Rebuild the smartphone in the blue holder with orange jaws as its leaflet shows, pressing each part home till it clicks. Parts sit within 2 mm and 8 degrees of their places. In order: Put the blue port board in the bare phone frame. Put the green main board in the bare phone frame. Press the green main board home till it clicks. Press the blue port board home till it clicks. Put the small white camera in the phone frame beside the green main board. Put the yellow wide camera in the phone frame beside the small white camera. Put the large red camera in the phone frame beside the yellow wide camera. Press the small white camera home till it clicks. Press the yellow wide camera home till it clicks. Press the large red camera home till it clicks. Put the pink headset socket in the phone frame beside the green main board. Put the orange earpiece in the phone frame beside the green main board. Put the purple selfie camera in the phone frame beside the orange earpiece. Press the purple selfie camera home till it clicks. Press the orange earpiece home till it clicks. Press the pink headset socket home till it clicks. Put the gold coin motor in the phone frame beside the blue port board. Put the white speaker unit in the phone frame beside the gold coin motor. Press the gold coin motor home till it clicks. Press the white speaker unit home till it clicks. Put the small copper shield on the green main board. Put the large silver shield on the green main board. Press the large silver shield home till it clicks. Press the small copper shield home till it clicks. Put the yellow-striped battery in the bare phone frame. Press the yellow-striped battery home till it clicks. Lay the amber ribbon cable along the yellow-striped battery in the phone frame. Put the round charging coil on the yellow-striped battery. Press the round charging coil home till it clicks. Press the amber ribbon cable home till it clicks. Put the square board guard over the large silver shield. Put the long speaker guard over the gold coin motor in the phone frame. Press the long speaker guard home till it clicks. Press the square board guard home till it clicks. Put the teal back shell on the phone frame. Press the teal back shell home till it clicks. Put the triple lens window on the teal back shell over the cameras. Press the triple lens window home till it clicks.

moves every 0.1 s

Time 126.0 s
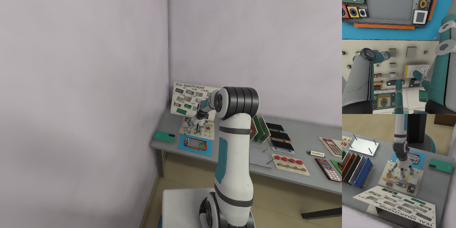C543 R553683405494599515470484594072t500456647i613463629m526536647r474536647l393465635e550554318

R548501535499549500500
R544501533499545499500
R539500528499539499500
R528500520500528499500
R518500512500517499500
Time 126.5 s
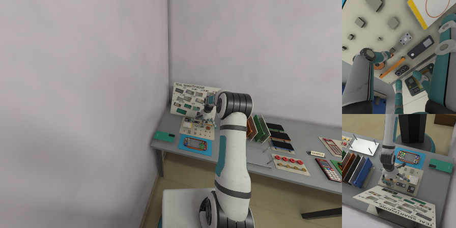C543 R574684420505599513542486590072t500456647i613463629m526536647r474536647l393465635e557565328

R509499506500509499500
R504499503501505500500
hold
R501499499
R500499499500500500500
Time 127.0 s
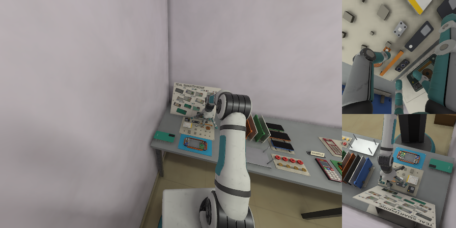C543 R577684423507599513550486585072t500456647i613463629m526536647r474536647l393465635e558567329

R500499499
R500500499
R500504499
R500510499
R500510499
R501506499
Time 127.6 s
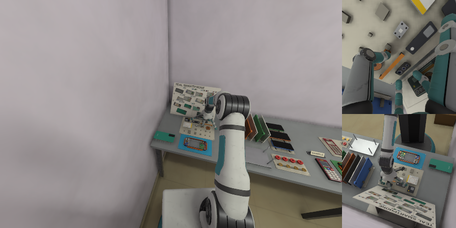C543 R577687423507599512550486585072t500456647i613463629m526536647r474536647l393465635e558569331

R501502499
R500501499
R500501498
R501501496
R501501494
